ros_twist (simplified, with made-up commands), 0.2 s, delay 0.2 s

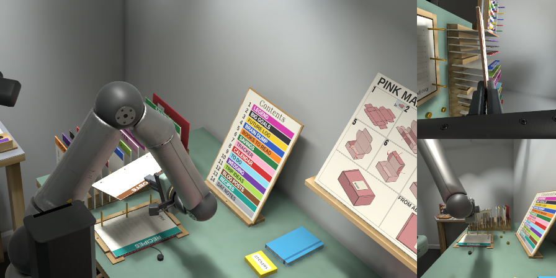R 177 -370 206, 96 8 -27, 25 16 96, 2. Camera -1069 356 1282, 68 -49 -54, -56 -83 6

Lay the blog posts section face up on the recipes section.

twist: {linear: {x: -0.011, y: 0.017, z: -0.219}, angular: {x: 0.19, y: -0.18, z: -0.24}}
gripper: {position: 0.000}
